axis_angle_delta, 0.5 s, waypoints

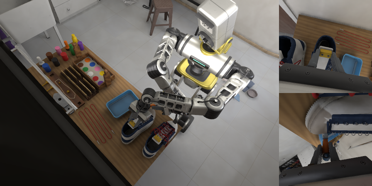R 373 -73 879, 26 -80 -55, 91 0 42, 21. L 564 -93 962, 45 -5 -89, -11 -99 0, 35. Base. Camera 820 93 1859, -41 -27 -87, -62 78 5

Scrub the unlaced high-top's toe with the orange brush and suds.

right position: -1.4 1.6 2.5; rotation: 0.92 0.01 0.39 4.3; gripper: 0.0
left position: 0.0 0.0 0.0; rotation: 0.40 0.90 0.20 0.2; gripper: 0.0
base: 0.0 0.0 0.0
